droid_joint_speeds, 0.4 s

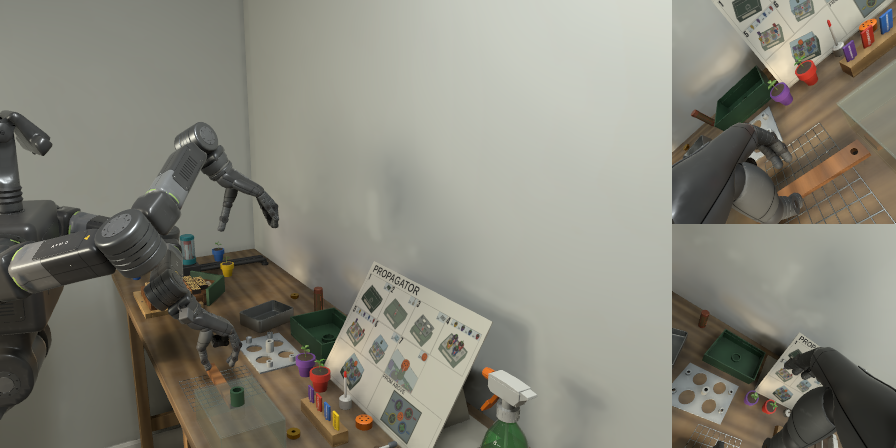R joints 108 34 -70 91 -105 96 -132, 525 -143 382, 0 0 -100, 100 9 0, 96, tips 15 -12 123, 21 106 124, 4 106 125, -13 107 122, -28 104 102. L joints 81 -16 -94 75 45 -95 102, 439 -184 65, 0 1 -100, -98 -19 0, 38, tips 15 -20 125, 24 -74 126, 6 -73 126, -10 -40 66, -21 -39 60. Torso joints 311. Base. Camera 364 -1448 713, 27 93 -25, 96 -28 -1

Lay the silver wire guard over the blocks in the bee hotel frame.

[0.00, 0.00, 0.00, 0.00, 0.00, 0.00, 0.00, 0.00, 0.000, 0.000, 0.000, 0.000, 0.000, 0.000, 0.000, 0.000, 0.000, 0.000, 0.000, 0.000, 0.000, 0.000, 0.000, -0.26, -0.02, 0.00, -0.12, -0.26, 0.06, -0.06, 0.62, 0.000, -0.005, 0.000, 0.000, 0.005, 0.001, 0.000, 0.005, 0.001, 0.000, 0.000, 0.000, 0.000, 0.000, 0.000, 0.001, 0.000, 0.000, 0.000]
